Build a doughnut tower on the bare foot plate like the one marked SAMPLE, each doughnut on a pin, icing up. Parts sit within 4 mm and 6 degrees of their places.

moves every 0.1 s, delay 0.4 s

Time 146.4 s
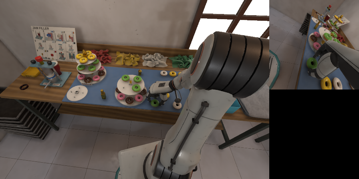C549 R539669368500600500408500540031t521529676i522602678m509562603r486557591l470556582e544531293

R499470500500502500500t500502499
R496459501500503500500i500498499r499500500
R489453503500505501500t499501500m500500501r499500501l501499501
R481453505499507501500i500499499m500500502r500500502l501499502
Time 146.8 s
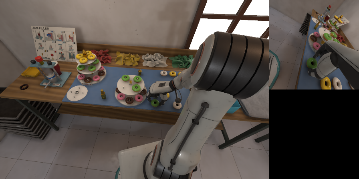C549 R539668368500600500408500540031t522530677i521602678m509562598r486558587l470557579e544531292

R471457509499508500500t500503500i500498500
R464464511500509500500m500501500r500501500l501500500
R459472512500510500500t501504500i501497500m500500499r500500498l500501499
R455477513500510501500i501496500m500500498l500501498
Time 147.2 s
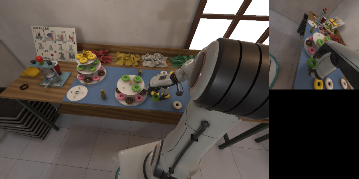C549 R537652369500600501410500545031t521530676i521601678m509562598r486558587l470557579e539528280

R452484514500509501500t500502500m500500499l500500499
R451490515501509501500i500498500m500500501r500500501l501500501
R452496514501509501500t500501499m500500502l501499502
R457501512501507501500m500500503r500500502
